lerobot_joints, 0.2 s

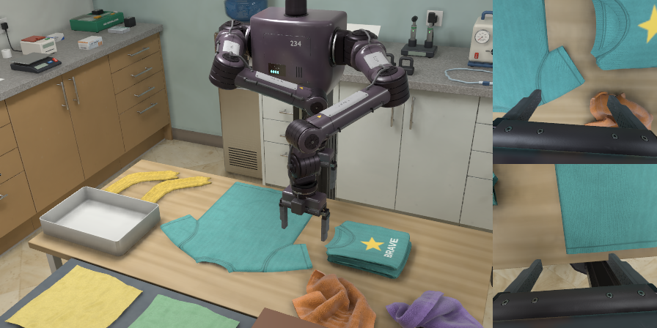R joints 88 -20 -112 94 -70 -4 24, 248 145 85, 0 0 -100, 0 -100 0, 110. L joints 88 35 -103 73 -76 2 123, 565 233 122, 0 0 -100, 9 100 0, 110. Torso joints 808. Base. Camera 1690 683 985, -77 -42 -47, -46 89 -5
{"right_j1.pos": 87.6, "right_j2.pos": -20.2, "right_j3.pos": -111.5, "right_j4.pos": 94.1, "right_j5.pos": -69.5, "right_j6.pos": -3.8, "right_j7.pos": 24.1, "right_grip.pos": 100, "left_j1.pos": 87.9, "left_j2.pos": 35.1, "left_j3.pos": -102.7, "left_j4.pos": 72.6, "left_j5.pos": -76.1, "left_j6.pos": 2.5, "left_j7.pos": 122.8, "left_grip.pos": 100, "t1.pos": 808.4, "forward.pos": 0.0, "left.pos": 0.0, "turn_left.pos": 0.0}

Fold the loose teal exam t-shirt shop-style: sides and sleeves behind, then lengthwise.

{"right_j1.pos": 85.2, "right_j2.pos": -20.8, "right_j3.pos": -114.0, "right_j4.pos": 92.2, "right_j5.pos": -67.7, "right_j6.pos": -5.7, "right_j7.pos": 22.9, "right_grip.pos": 64, "left_j1.pos": 86.8, "left_j2.pos": 33.6, "left_j3.pos": -107.5, "left_j4.pos": 70.8, "left_j5.pos": -70.7, "left_j6.pos": 3.7, "left_j7.pos": 123.0, "left_grip.pos": 64, "t1.pos": 809.8, "forward.pos": 0.1, "left.pos": 0.0, "turn_left.pos": 0.0}
